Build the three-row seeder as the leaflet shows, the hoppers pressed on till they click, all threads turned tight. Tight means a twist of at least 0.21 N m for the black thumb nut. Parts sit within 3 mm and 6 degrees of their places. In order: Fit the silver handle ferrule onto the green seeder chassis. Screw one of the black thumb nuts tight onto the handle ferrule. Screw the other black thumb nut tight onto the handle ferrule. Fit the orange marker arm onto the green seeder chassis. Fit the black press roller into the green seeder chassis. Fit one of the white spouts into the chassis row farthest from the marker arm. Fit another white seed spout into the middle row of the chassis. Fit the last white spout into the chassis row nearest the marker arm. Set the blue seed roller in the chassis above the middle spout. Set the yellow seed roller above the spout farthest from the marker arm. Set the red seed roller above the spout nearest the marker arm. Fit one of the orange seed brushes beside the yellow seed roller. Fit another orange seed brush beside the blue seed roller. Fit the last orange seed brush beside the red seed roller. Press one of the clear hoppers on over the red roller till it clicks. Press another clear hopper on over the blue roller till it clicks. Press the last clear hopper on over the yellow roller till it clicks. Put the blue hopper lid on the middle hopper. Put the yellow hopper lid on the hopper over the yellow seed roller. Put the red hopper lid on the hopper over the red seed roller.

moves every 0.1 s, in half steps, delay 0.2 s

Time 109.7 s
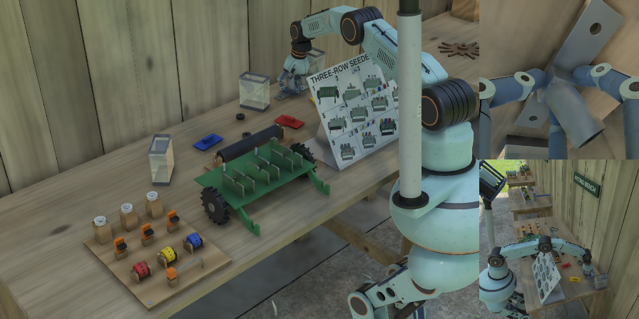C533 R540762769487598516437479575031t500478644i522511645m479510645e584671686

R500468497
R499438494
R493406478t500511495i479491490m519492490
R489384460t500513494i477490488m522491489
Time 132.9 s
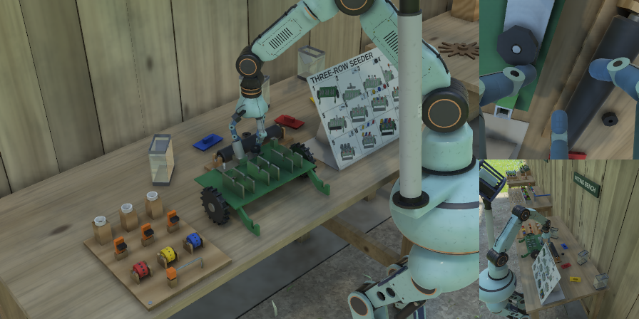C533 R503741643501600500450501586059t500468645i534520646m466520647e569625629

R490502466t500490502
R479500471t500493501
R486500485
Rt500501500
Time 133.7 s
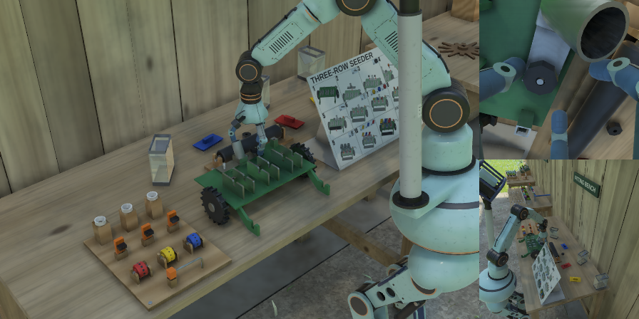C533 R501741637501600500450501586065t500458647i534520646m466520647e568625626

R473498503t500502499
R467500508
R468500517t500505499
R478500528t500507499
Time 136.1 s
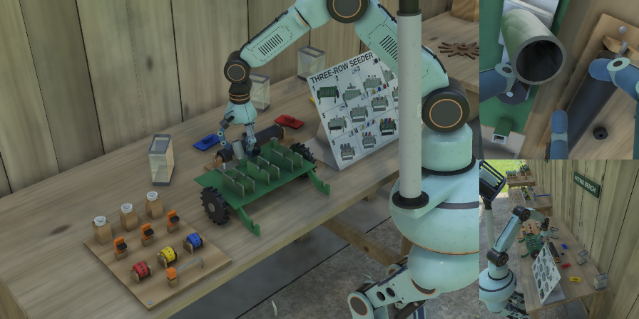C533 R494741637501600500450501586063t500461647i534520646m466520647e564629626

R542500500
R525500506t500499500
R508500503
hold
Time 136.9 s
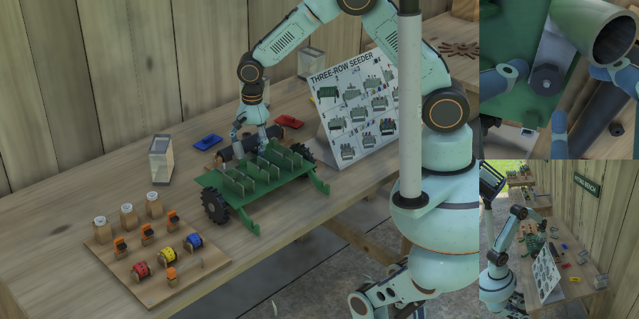C533 R502741635501600500450501586060t500463647i533519647m467519647e569624625

R508502486t500510497i487493496m513492495
R505502493500502500500t500502500i497499500m502499500
R501500498500504500500t500509497i489494496m512493496
R500498500500504500500t500498501i503502502m496502502
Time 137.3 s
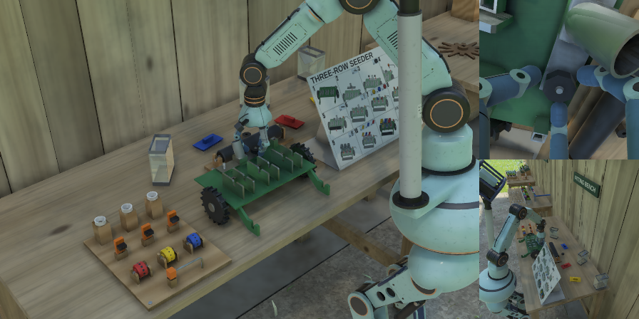C533 R504741633501600500452500587031t500475645i520512645m480511645e570623624

R500500500500504500500t500497501
R500500500500504500500i505502502m494504502
R500500500500504500500i502501501m497502501
Rm499501500
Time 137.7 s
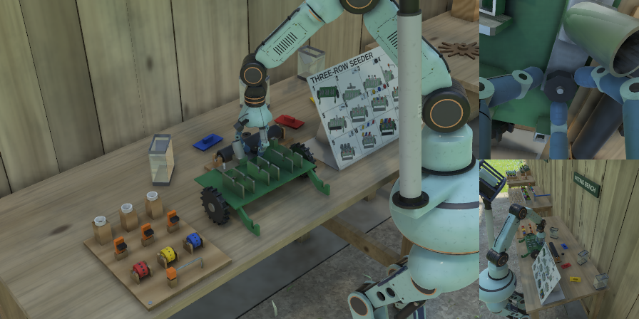C533 R504741633501600500454500589037t500474646i523513647m477513646e570623624

hold
hold
Rt500511500i489494499m510494500
hold
Rt500511500i490494500m510494500
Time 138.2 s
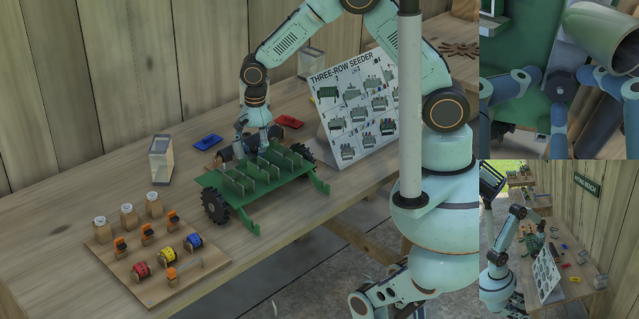C533 R504741633501600500455500589029t500478647i520511647m480511647e570623624

Rt500503498i493496496m504498497
Rt500510494i484490490m514492491
R500502500t500517489i476486482m522488484
Rt500512493i483490489m515492491
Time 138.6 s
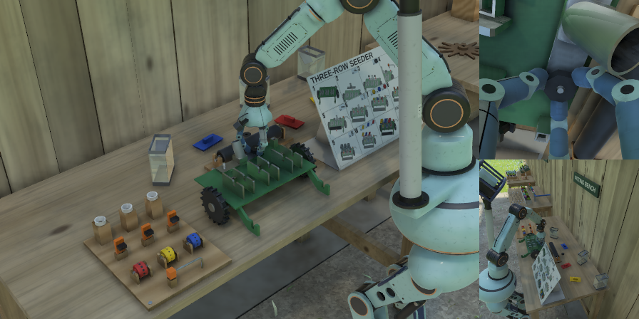C533 R504741633501600500455500589026t500480647i518511647m482510647e570623624

Rt500511495i484490491m514493493
R500498500500520500500
R500498500500554500500
R500498500500578500500t500512494i482490490m514492492
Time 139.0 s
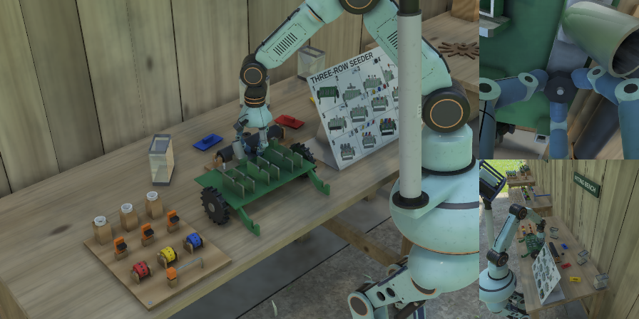C533 R504741633501600500461500592025t500480646i519510646m483510646e569624624

R498498499500584500500t500514493i478490488m515490491
R498498499500588500500t500516492i475490486m516488489
R497498500500588500500t500517491i473491485m516486488
R500498500500566500500i473494486m515482488
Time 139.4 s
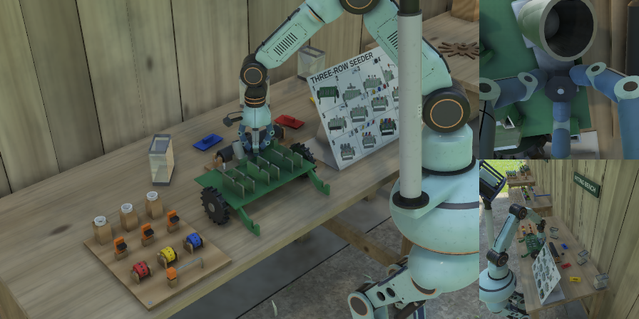C533 R504741632501600500521500598024t500480645i520506646m486513645e569624624

R502496501500532500500i473498487m513480488
Ri472500487m512478489
hold
Ri471501486m512477488
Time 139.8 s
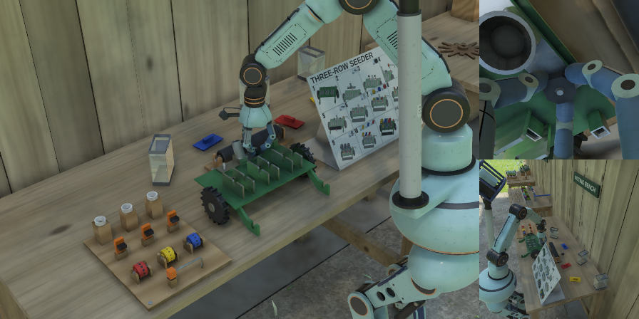C533 R504741632501600500549500587024t500481645i520503645m487515645e569624624

Rt500508497i485498494m508490495
Rt500501500i500499500m501500500
Rt500498500i502501500m499502500
Rt500496500i503502500m497502500
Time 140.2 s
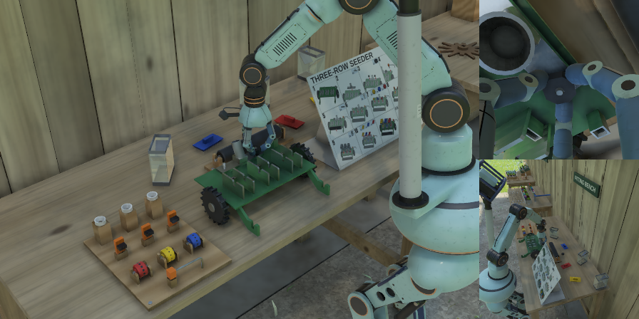C533 R504741633501600500549500587026t500480646i521503646m486515645e569624624

Ri503503499m496502499
Rm497501500
Rt500499500i502503500m496500500
Rt500498500i500505501m495498501
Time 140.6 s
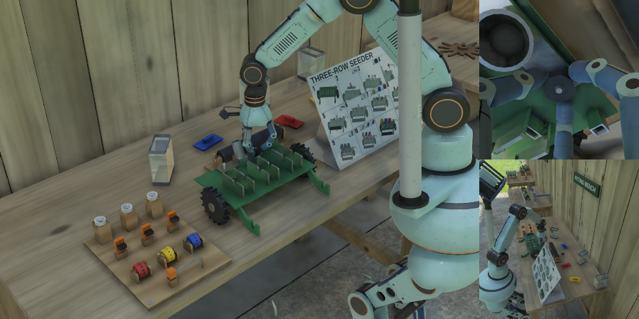C533 R504741633501600500549500587033t500476646i525506645m483517645e570623624

R500500500500480500500t500497500i500506501m495498501
R500500500500446500500t500497501i499505501m496498501
R500500500500424500500m497499501
R500502500500416500500i500502501
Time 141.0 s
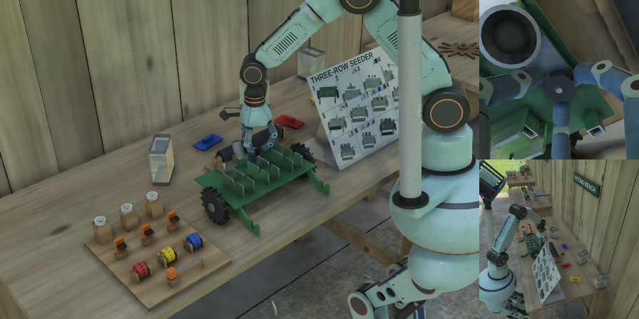C533 R504741633501600500532500595038t500473646i524512646m478515646e570623624

R500500500500416500500i500501500
R500500500500414500500i500501500
R500500500500434500500
R500500500500470500500
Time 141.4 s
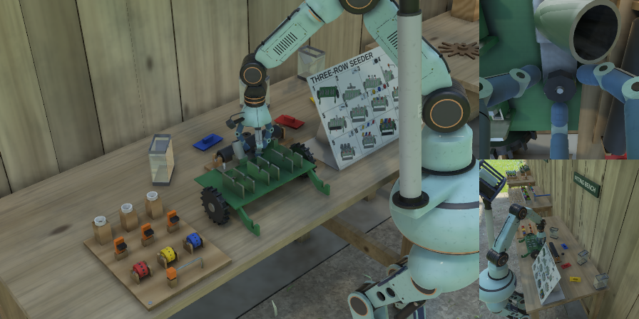C533 R504741633501600500468500595040t500472647i524513647m476514647e569623624

hold
hold
R500500500500500500500t500506500i495497500m505497500
Rt500512500i490494500m510494500
Rt500512500i489494500m511493500
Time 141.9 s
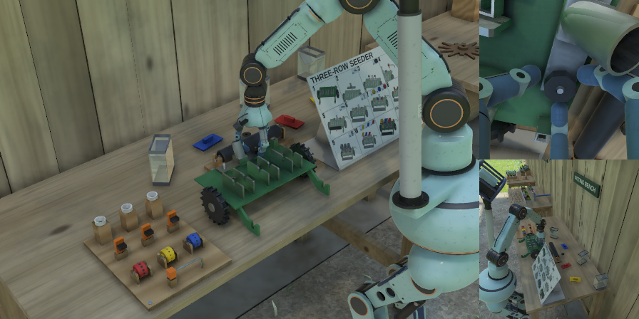C533 R504741633501600500455500590038t500473647i524513647m477514647e569623624

Rt500502498i497498498m503498498
Rt500509494i486492491m512493492
Rt500518489i476486483m522487484
Rt500516492i478488487m519489488
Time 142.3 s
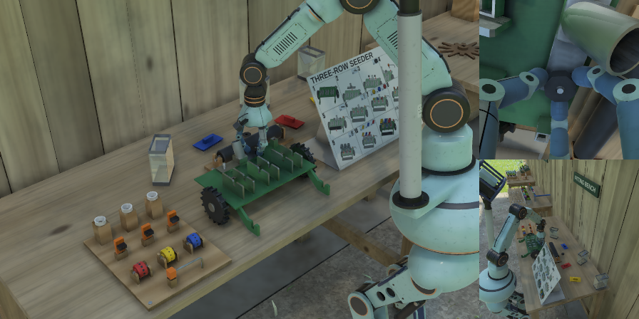C533 R504741633501600500455500590028t500479647i520511647m482511647e569623624

Rt500514493i481490489m517490490
R501498498500506500500
R501498498500536500500
R500498500500568500500i480491490
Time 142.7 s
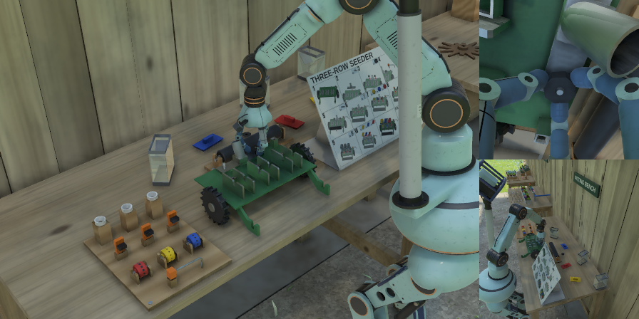C533 R504741633501600500456500590025t500480646i519510646m483510646e569624624

R500498500500582500500m516489490
R500498500500586500500
R500498500500586500500t500514493i477491488m517487489
R500498500500580500500t500517491i474491485m518484487
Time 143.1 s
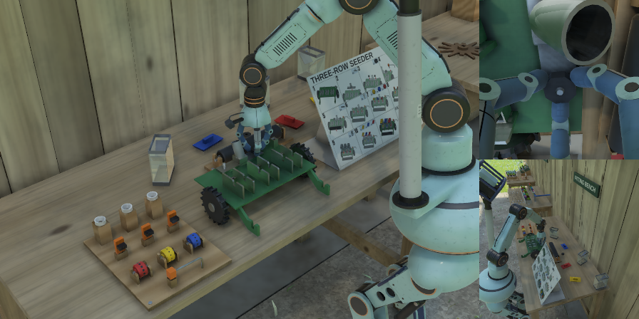C533 R504741632501600500505500600025t500480645i520508646m484512645e569624624

R500498500500550500500t500519490i470491483m519481485
Rt500520490i468492482m519479485
Rm517478485
Ri468493482m517477485
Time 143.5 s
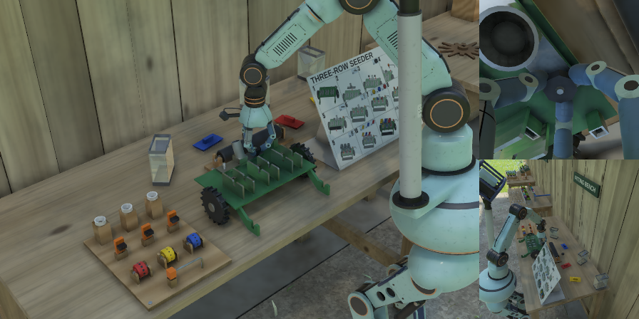C533 R504741632501600500549500587025t500480645i521506646m487514645e569624624

Rt500515493i476491488m516485489
Rt500505498i491498497m505494497
Rt500499500i501501500m499501500
Rt500497500i502502500m497501500
Rt500496500i503503500m496502500
hold
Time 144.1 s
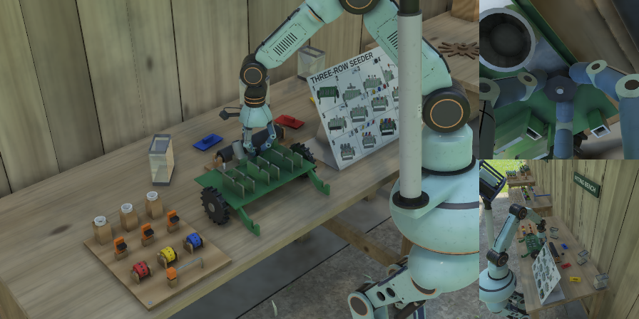C533 R504741632501600500549500587029t500478646i523507646m486516645e569624624

hold
Rt500498500i500502500m496499500
R500500500500494500500t500498500i499503500m495498501
R500500500500464500500t500498500i499504500m494498501
R500500500500432500500t500498501
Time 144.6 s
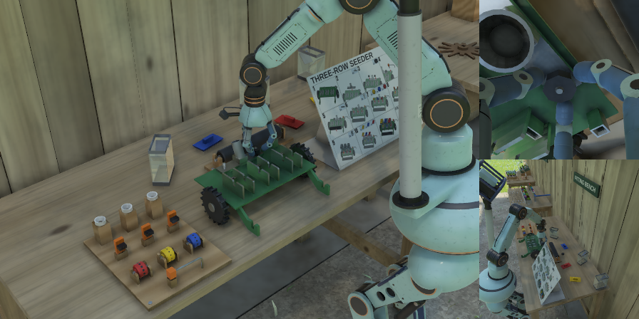C533 R504741633501600500549500587035t500475646i525510646m481516645e569624624

R500500500500418500500
R500500500500414500500
R500500500500416500500i500501500
R500500500500420500500
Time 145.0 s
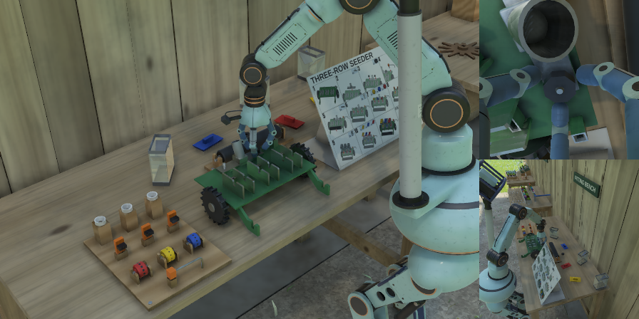C533 R504741633501600500492500600039t500472647i524513646m477514646e569624624

R500500500500452500500
R500500500500484500500
hold
hold
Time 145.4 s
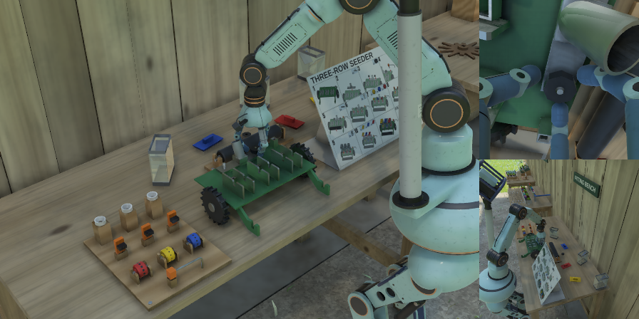C533 R504741633501600500456500590040t500472647i524514646m477515646e569624624

Rt500506500i496498501m504497501
Rt500512500i490495501m509494501
Rt500512500i490494500m510494500
Rt500503499i496497498m504497498
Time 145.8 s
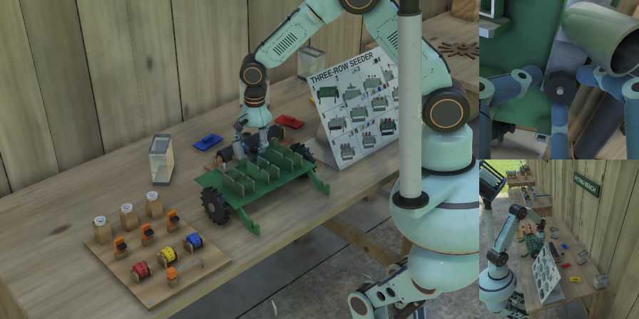C533 R504741633501600500455500590031t500478647i521512647m480512647e569624624

Rt500510494i486492492m513492492
Rt500518489i476486484m523486484
Rt500523487i472483480m528483480
Rt500522488i473483481m526484482
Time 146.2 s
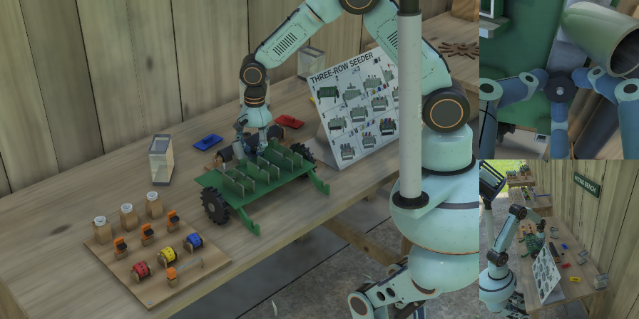C533 R504741633501600500456500590025t500481646i518511646m483511646e569624624

R500498500500506500500
R500496500500536500500i474483482
R500496500500568500500
R500498500500582500500i472486482m524481483
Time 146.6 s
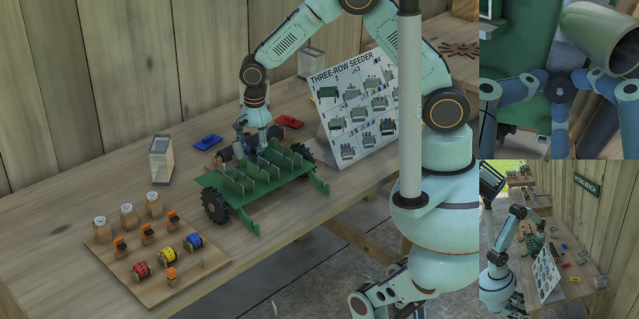C533 R504741633501600500467500594024t500481646i519509646m484512646e569624624

R498496499500588500500i470489482m521479484
R496496499500586500500i467492481m517478484
R494496501502582501500i465495481m515478485
R493496503502552501500i464496481m514477485
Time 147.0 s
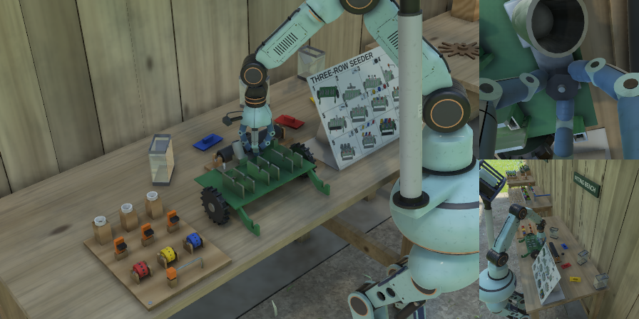C533 R505741632502600499528500596024t500481646i524504646m490513645e569624624

Rt501521488i462498481m513477486
R498498503500506500500t501522488i463499481m515474485
Rt501521488i466501483m517473484
hold
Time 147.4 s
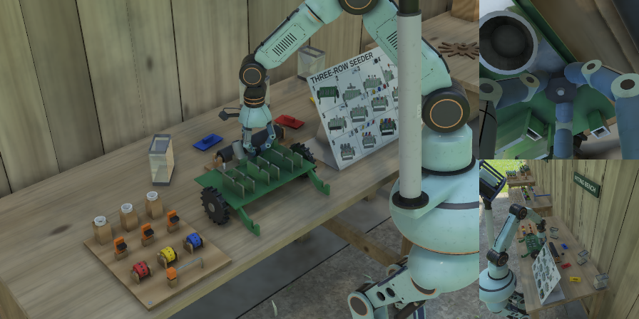C533 R504741632501600500549500587023t500481645i520502645m486514645e569624624

Rt501516492i473499487m516479488
Rt500506498i491499497m505493497
Rt500499500i501500500m499500500
Rt500497500i502502500m497501500
Rt500496499i503504499m495502500
Rt500494500i504507500m492500501
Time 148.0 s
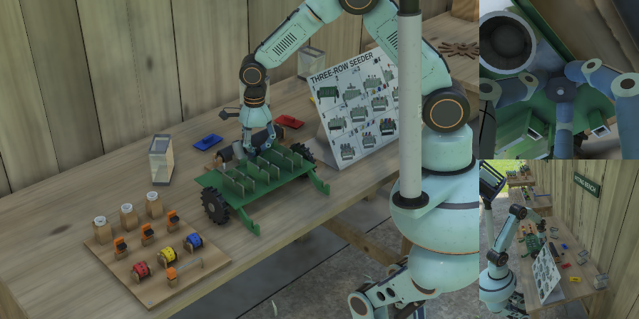C533 R504741632501600500549500587028t500479646i523502646m485516645e569624624

Rt500494500i502509501m493499501
Rt500496501m495498501
R500500500500494500500i499505501
R500500500500464500500m498499500
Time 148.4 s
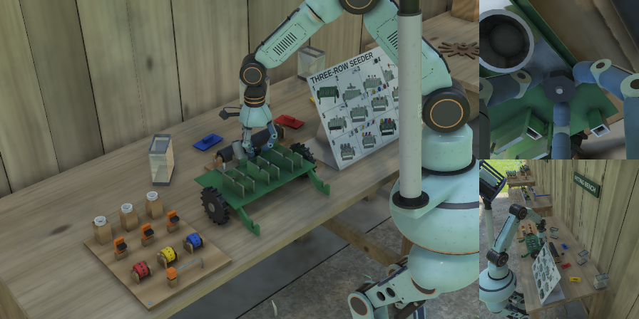C533 R504741632501600500549500587039t500472646i525511646m478515646e569624624

R500500500500432500500
R500500500500418500500m499500500
R500500500500416500500
R500500500500414500500
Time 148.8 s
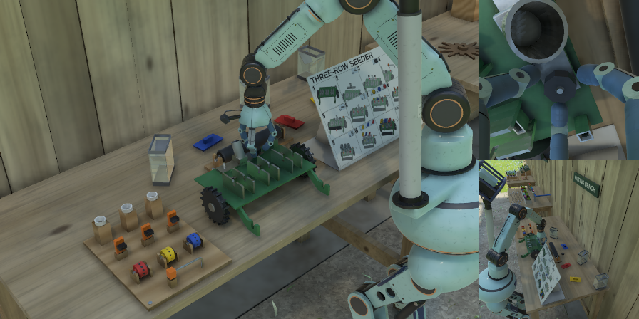C533 R504741632501600500509500600040t500472647i524513647m476514646e569624624

R500500500500420500500
R500500500500450500500
hold
hold
